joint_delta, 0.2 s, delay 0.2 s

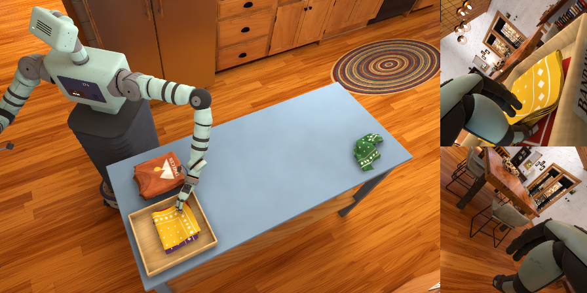R joints 36 38 -15 116 57 -96 58, 545 -202 1012, 26 5 -97, 95 17 26, 31, tips 12 17 104, 18 61 105, 3 62 105. L joints 24 102 -75 99 84 34 -5, 405 535 883, 43 -4 -90, -90 8 -44, 23, tips 13 -22 104, 18 -58 105, 4 -57 105. Torso joints 280. Base. Camera 864 787 2098, -56 -11 -82, -24 97 3

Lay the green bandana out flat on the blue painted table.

R500500500500500500500501t500500500i500500500m500500500 L497506499505499505499499t500501500i500500500m500498500 B500500500
